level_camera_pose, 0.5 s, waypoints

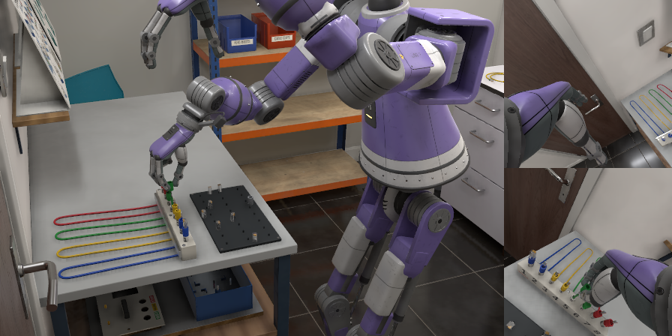R -196 665 1249, 0 100 0, -89 0 -45, 6, tips 15 37 124, 24 59 125, 7 57 125, -10 42 56. L -113 277 968, 0 100 0, 94 0 35, 96, tips 15 12 123, 21 -106 124, 4 -106 125, -13 -107 122. Base. Camera 773, 0 45 89, 100 1 0
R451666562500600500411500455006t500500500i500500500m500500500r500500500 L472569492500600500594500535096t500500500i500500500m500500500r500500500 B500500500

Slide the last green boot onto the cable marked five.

R451669562500600500411500455000t501514495i499492497m499493496r500501500 B501500500
